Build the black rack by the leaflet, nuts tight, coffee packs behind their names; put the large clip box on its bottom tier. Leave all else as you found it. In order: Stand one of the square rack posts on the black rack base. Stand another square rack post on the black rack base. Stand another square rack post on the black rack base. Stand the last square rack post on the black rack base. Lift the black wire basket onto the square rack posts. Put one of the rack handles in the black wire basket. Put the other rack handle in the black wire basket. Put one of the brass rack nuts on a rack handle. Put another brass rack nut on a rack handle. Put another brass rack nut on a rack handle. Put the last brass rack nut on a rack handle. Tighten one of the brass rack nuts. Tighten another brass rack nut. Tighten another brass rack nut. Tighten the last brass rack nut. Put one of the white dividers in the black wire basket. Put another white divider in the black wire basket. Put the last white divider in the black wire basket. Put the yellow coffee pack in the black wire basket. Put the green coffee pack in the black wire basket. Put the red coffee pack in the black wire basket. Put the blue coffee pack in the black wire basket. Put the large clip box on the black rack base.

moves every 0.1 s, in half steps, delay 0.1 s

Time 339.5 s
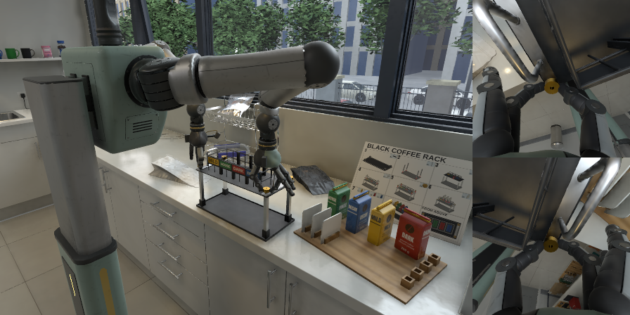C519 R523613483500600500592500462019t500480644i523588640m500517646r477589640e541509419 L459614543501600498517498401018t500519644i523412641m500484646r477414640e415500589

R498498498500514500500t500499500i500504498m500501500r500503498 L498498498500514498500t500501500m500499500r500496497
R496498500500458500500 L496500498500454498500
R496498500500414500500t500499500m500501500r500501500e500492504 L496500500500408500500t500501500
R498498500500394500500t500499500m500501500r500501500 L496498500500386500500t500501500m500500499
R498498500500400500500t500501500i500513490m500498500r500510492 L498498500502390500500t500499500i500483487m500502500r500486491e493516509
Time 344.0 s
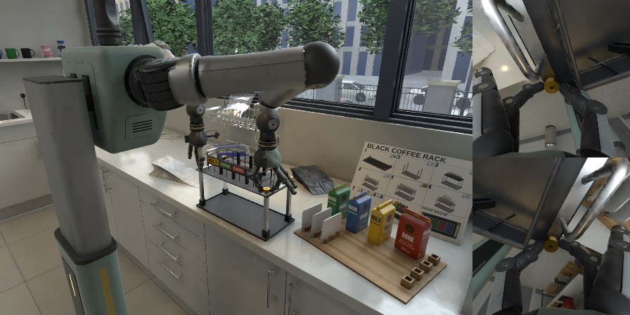C519 R523613483500600500597500477023t500479645i523594636m500519646r477594636e541509419 L459614543501600498534497406022t500521645i523406636m500482646r477406636e414502590

R498498500500478500500t500511497i500498501m500483494r500499500 L498500500500476500500t500489497i500498499m500515495r500501501
Rt500512496i500494505m500482493r500494505 Lt500487496i500503503m500517494
R496498500500508500500t500512496m500482493r500494505 L498498500500508500500i500506505r500506504
R496498500500546500500i500493505r500493505 L496498500500550500500i500507505m500517494r500505503e504486496
R498498498500586500500i500494504m500483493 L496498500500594500500i500506504r500504503
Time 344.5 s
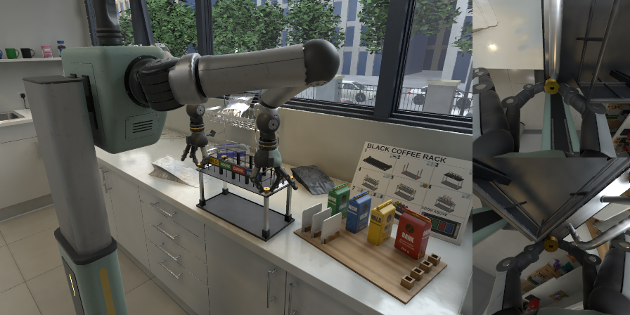C519 R523613483500600500599500514018t500481644i523595635m500517646r477596635e541508420 L459614543502600499568498427018t500520644i523403634m500484645r477405636e414504590

R498498498500604498500t500510497m500484494 L498498500500612500500m500516494
R498498498500602498500t500508498i500497502m500488496r500498501 L498498498498610500500t500492497i500502501m500512495
R496498500500562500500t500503499i500501500m500496499r500501500e500500504 L498498498498568500500t500497499i500499500m500504498r500499499e507488493
R496498500500512500500t500500499i500502499m500501500r500502499 L498498498500514500500t500501500i500498499m500500499
R498498500500458500500t500499500 L498498500500454498500m500500499
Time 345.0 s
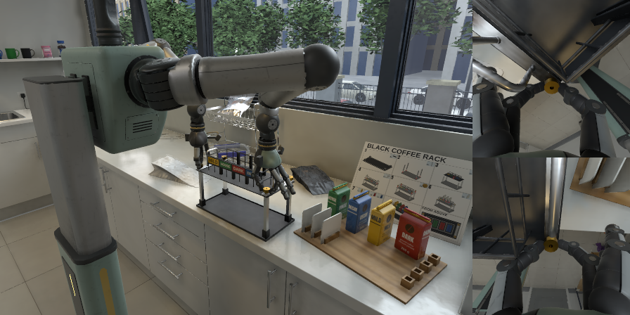C519 R523613483500600500579500439019t500481645i523589640m500517646r477589640e541509419 L459614543500600498489498401018t500519644i523411639m500483646r477411640e416499588

R498498500500414500500i500501499 L496500500500408498500t500501500m500500499r500502501
R496498500500396500500t500499500m500501500 L496500500500386500500t500501500m500500501r500503502e495520507
R496498498500400500500t500501500i500512490m500498500r500512490 L496500500500390500500t500499500i500489491r500488491
R498498498500438500500t500506498i500509493m500490497r500509493e500492502 L498498500502432500500t500493498i500491493m500507498r500488491
R498498500500478500500t500511497i500501499m500482494r500503498 L496498500502478500500t500488496i500496496m500515494r500495496
